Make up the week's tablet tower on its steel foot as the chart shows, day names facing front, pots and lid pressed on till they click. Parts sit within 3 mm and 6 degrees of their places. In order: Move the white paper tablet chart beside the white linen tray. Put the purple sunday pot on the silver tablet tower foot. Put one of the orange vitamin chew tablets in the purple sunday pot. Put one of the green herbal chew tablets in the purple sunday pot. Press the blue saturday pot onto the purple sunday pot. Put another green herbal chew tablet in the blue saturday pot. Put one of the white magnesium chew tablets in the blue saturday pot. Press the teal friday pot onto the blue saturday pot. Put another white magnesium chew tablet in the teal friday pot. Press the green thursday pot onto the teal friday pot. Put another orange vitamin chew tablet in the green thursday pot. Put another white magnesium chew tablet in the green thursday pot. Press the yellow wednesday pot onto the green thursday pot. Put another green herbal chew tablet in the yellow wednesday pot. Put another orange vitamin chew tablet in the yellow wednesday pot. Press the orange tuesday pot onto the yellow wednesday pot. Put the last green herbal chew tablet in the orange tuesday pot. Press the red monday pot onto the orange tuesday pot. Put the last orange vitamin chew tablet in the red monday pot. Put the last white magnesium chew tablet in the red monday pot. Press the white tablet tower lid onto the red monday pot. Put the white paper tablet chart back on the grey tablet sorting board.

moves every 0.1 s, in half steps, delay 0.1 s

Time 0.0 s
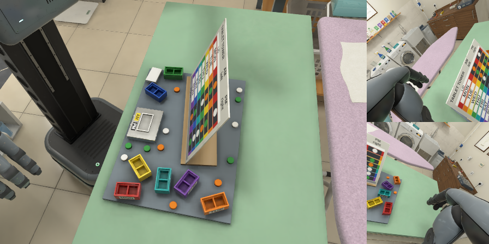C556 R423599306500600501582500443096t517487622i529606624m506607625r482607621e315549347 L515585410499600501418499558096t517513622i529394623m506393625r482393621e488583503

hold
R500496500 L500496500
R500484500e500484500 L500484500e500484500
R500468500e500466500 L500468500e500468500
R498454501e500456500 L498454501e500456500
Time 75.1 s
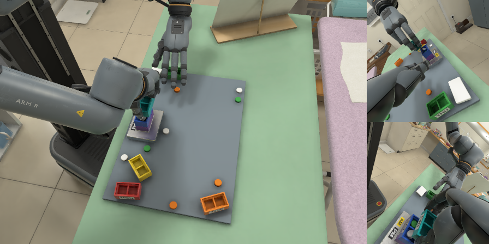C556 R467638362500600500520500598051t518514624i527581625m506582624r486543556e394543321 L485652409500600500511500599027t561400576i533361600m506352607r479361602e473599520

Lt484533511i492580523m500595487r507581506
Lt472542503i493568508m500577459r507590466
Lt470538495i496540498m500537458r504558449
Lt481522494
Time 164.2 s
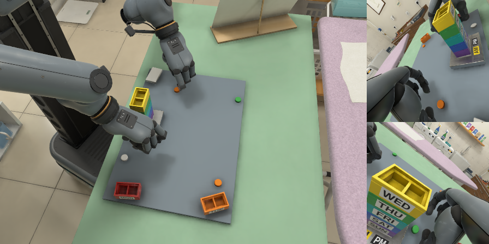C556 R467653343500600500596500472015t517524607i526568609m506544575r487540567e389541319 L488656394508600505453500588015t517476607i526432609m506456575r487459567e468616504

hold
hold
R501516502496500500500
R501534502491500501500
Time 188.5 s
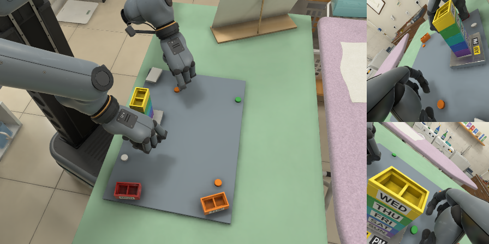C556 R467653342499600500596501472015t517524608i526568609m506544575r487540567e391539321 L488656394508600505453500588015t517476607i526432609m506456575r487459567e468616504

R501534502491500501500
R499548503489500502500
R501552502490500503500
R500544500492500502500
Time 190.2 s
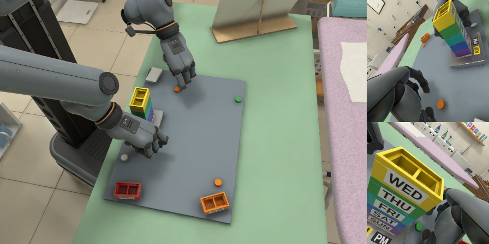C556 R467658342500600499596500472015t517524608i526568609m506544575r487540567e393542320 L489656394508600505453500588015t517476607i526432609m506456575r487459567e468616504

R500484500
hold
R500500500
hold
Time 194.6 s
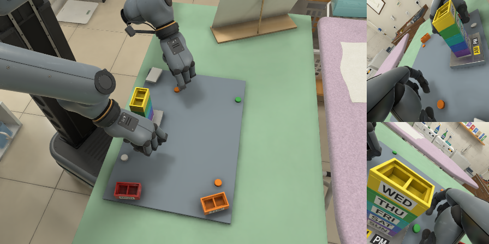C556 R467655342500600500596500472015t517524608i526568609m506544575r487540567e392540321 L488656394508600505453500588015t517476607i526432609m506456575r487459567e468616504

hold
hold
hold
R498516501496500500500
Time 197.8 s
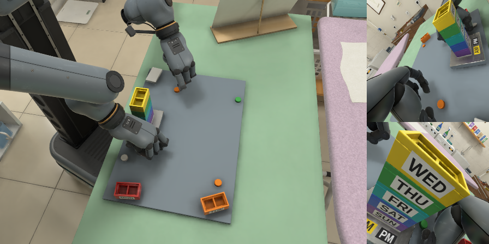C556 R467664342498600492596500472015t517524608i526568609m506544575r487540567e398547321 L489656394508600505453500588015t517476607i526432609m506456575r487459567e468616504

R498514501
hold
hold
hold
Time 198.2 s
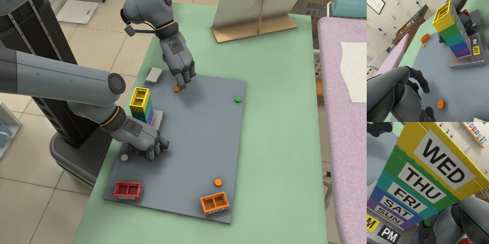C556 R467666342498600491596499472014t517525607i526568609m506544575r487540567e399549321 L488656395508600505453500588015t517476607i526432609m506456575r487459567e468616504

R497492499505500501500
R499474498512500500500
R502452499512500497500
R498438501511500498500
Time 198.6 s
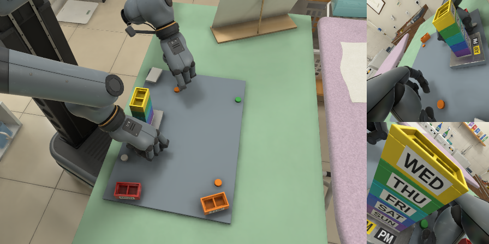C556 R467663342498600496596501472015t517524608i526568609m506544575r487540567e397547321 L489656394508600505453500588015t517476607i526432609m506456575r487459567e468616504

R500446500506500499500
R500464500
R500482500
hold
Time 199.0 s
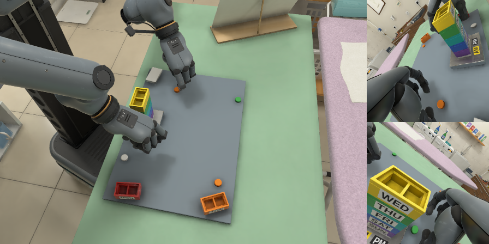C556 R467653342499600500596501472015t517524608i526568609m506544575r487540567e392539321 L488656394508600505453500588015t517476607i526432609m506456575r487459567e468616504

hold
hold
R500516500496500500500
R500534500492500502500e525522504
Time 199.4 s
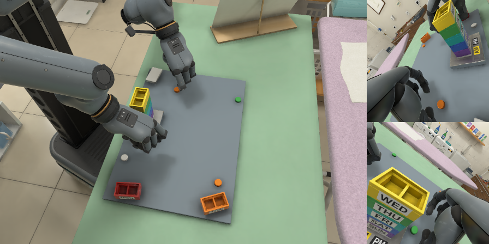C556 R467653342499600499596501472015t517524608i526568609m506544575r487540567e392538321 L488656394508600505453500588015t517476607i526432609m506456575r487459567e468616504

R501550502490500503500
R500554500489500502500
R498544501491500501500
R498528501
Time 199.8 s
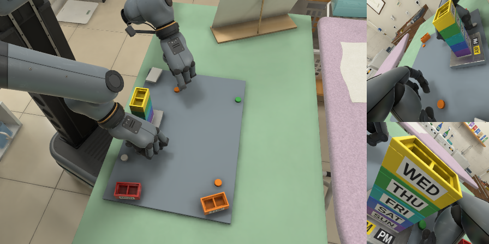C556 R467664342497600492596501472015t517524608i526568609m506544575r487540567e397545322 L489656394508600505453500588015t517476607i526432609m506456575r487459567e468616504

R500518500
R500514500
R498510501
hold
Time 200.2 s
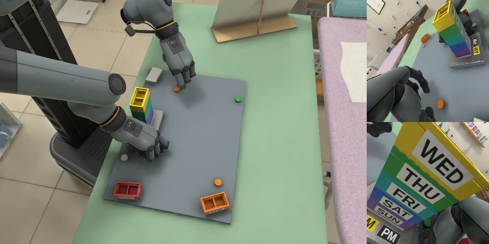C556 R467666342498600491596500472014t517525607i526568608m506544575r487540567e399548322 L488656395508600505453500588015t517476607i526432609m506456575r487459567e468616504

hold
R497492499504500500500
R499476498509500499500
R501452497511500498500
R497438499511500498500
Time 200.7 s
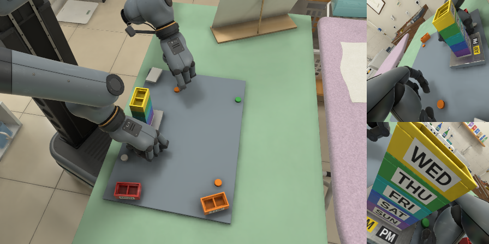C556 R467664342498600494596500472015t517524608i526568609m506544575r487540567e397547321 L488656394508600505453500588015t517476607i526432609m506456575r487459567e468616504

R500444500
R501462502
R501482502
R500496500
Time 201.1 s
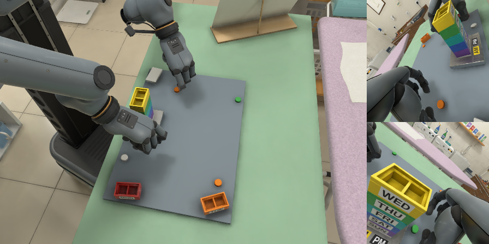C556 R467653342499600499596500472015t517524608i526568609m506544575r487540567e392538321 L488656394508600505453500588015t517476607i526432609m506456575r487459567e468616504

R499500498502500499500
hold
hold
R501518502497500502500
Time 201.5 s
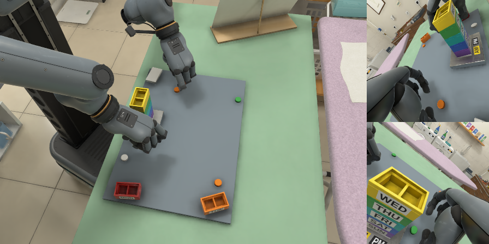C556 R467653342500600500596500472015t517524608i526568609m506544575r487540567e392538321 L488656394508600505453500588015t517476607i526432609m506456575r487459567e468616504

R501536502492500502500
R501550502490500503500e533534504
R501552502489500502500e534534506
R499544503491500501500e523534503
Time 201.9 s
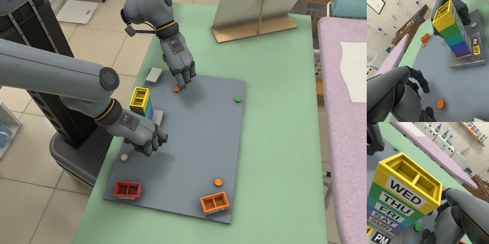C556 R467659342498600495596501472015t517524608i526568609m506544575r487540567e396542321 L488656394508600505453500588015t517476607i526432609m506456575r487459567e468616504

R498530501494500501500
R498518501
R500512500
R498510501
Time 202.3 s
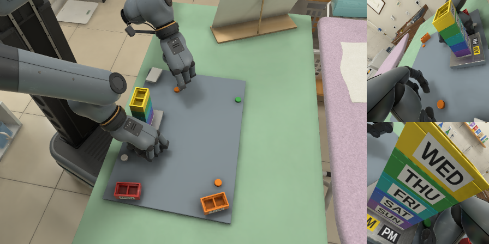C556 R467666342497600491596500472015t517524608i526568609m506544575r487540567e400548322 L488656394508600505453500588015t517476607i526432609m506456575r487459567e468616504

hold
hold
R497494499506500499500
R497476499512500497500
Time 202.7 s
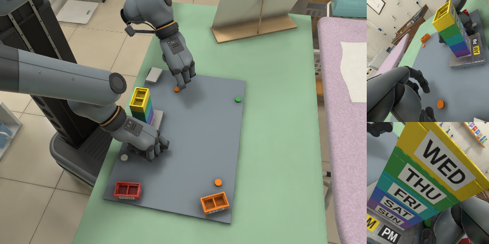C556 R467666342497600491596500472014t517525607i526568609m506544575r487540567e400548322 L488656394508600505453500588015t517476607i526432609m506456575r487459567e468616504

R501452497512500497500
R499438498510500497500
R498444501506500499500
R498462501
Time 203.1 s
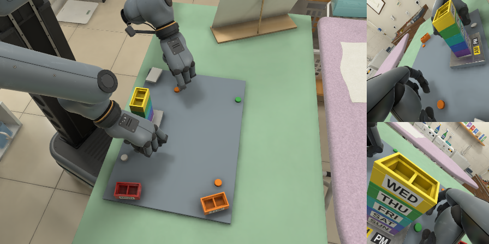C556 R467656342500600499596500472015t517524608i526568609m506544575r487540567e394542321 L488656394508600505453500588015t517476607i526432609m506456575r487459567e468616504

R502482499
R502496499
hold
hold
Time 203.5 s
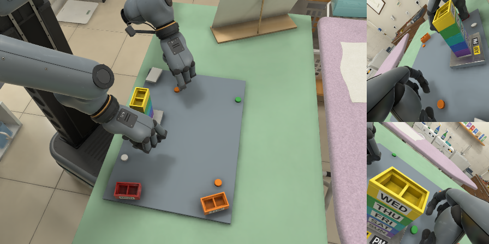C556 R467653342499600500596501472015t517524608i526568609m506544575r487540567e392537321 L489656394508600505453500588015t517476607i526432609m506456575r487459567e468616504

R499516503496500500500
R499534503491500501500
R501550502491500501500
R503554501492500502500
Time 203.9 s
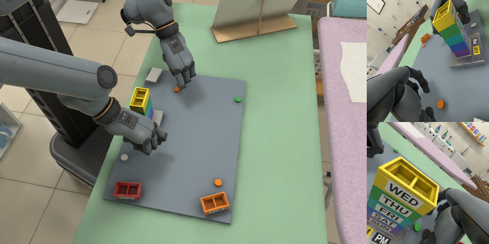C556 R467658342499600496596500472015t517524608i526568609m506544575r487540567e394540321 L488656394508600505453500588015t517476607i526432609m506456575r487459567e468616504

R500544500492500502500
R499528503
R498518501497500499500
R498514501
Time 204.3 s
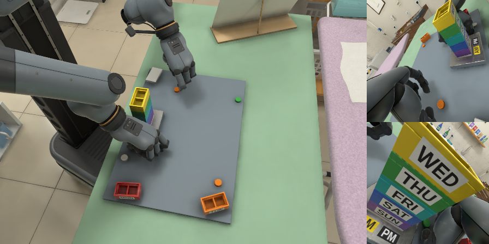C556 R467666343498600492596500472015t517524608i526568609m506544575r487540567e398548321 L488656394508600505453500588015t517476607i526432609m506456575r487459567e468616504

hold
hold
hold
R499494498504500500500
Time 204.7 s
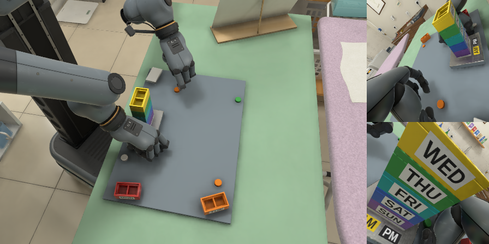C556 R467666343498600491596499472014t517525607i526568608m506544575r487540567e399549321 L488656394508600505453500588015t517476607i526432609m506456575r487459567e468616504

R498476497511500498500e485474497
R499450498512500497500
R500436500511500498500
R500446500
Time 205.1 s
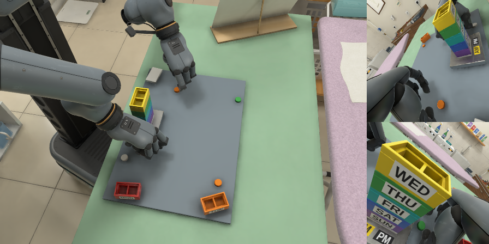C556 R467659342500600498596500472015t517524608i526568609m506544575r487540567e396544321 L489656394508600505453500588015t517476607i526432609m506456575r487459567e468616504

R500464500
R500482500
hold
hold
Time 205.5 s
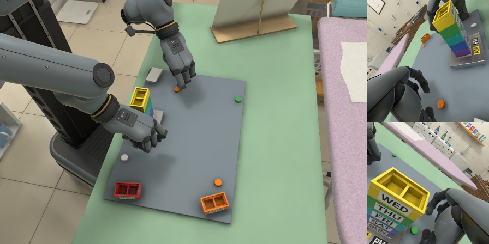C556 R467653342499600500596500472015t517524608i526568609m506544575r487540567e392537322 L488656394508600505453500588015t517476607i526432609m506456575r487459567e468616504

hold
R500516500496500500500
R501536502492500502500
R499550503492500502500
R500554500492500502500
